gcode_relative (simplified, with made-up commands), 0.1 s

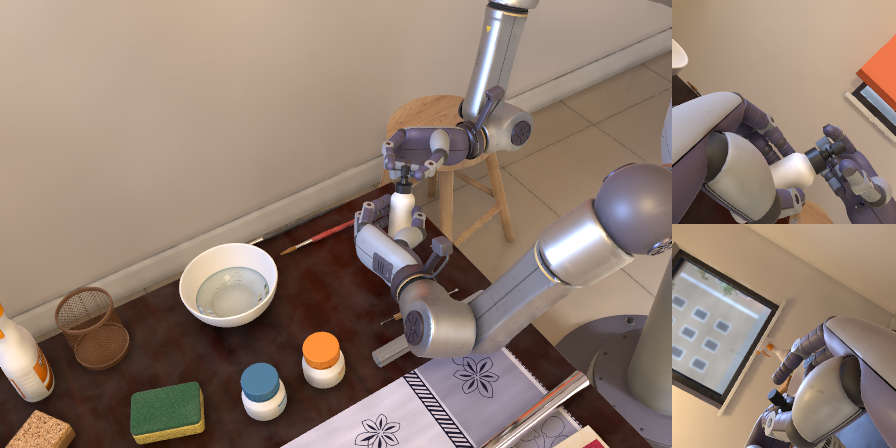R 585 146 152, 22 96 17, 98 -22 1, 11, tips 17 28 137, 25 74 138, 5 36 98, -11 30 88. L 591 184 104, -23 -95 -20, -97 24 -3, 30, tips 16 -28 136, 25 -75 138, 5 -74 137, -14 -73 134. Camera 531 990 901, 14 -69 -71, -99 -12 -7

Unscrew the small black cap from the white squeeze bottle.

T2 G91 G1 X0.0 Y0.0 Z0.0 A0.0 B0.0 C0.0 S15.5
T2 M100 (ring) 0.0 -1.0 -0.1
